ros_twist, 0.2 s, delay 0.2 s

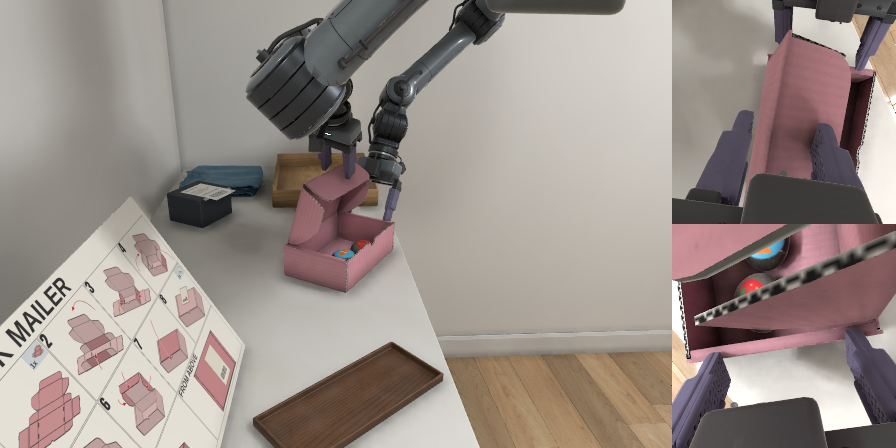R 355 -126 75, 3 51 -86, 100 -5 1, 90. L 382 -24 207, 12 -44 -89, -98 6 -17, 46. Base. Camera -82 937 535, 40 -83 -39, -90 -44 1

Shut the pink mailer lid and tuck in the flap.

right_twist: {linear: {x: 0.000, y: 0.000, z: 0.000}, angular: {x: 0.00, y: 0.00, z: 0.00}}
right_gripper: {position: 0.090}
left_twist: {linear: {x: -0.074, y: 0.004, z: -0.114}, angular: {x: -0.01, y: -0.16, z: 0.01}}
left_gripper: {position: 0.046}
cmd_vel: {linear: {x: 0.000, y: 0.000}, angular: {z: 0.00}}
